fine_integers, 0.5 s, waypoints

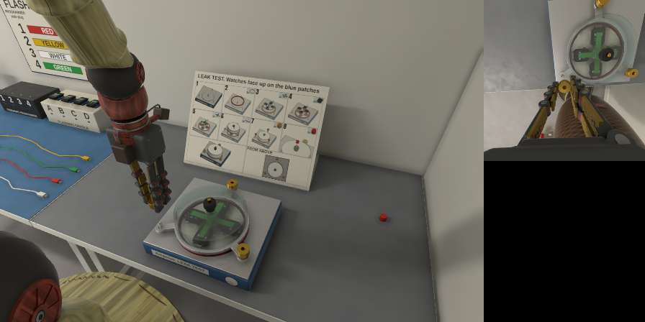R 333 183 941, 0 -1 -100, 19 -98 1, 26. Base. Camera 66 -241 1393, 65 45 -61, 56 -83 -3
33298,18284,94150,31171,2959,43,2556,0,0,0

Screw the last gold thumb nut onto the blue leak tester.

32926,19005,90184,30956,5324,-31,0,0,2,2
